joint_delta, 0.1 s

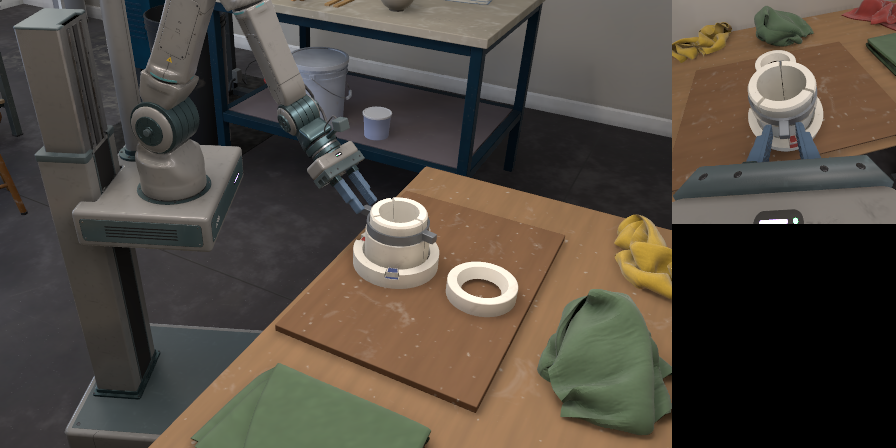R joints 17 15 11 144 -137 34 -21, 496 -130 924, 64 -43 -64, -56 -83 -1, 32. Torso joints 474. Base. Camera 533 -1280 1615, -7 84 -54, 100 9 1

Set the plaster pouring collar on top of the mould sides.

R472448490503595471423500 B500500500
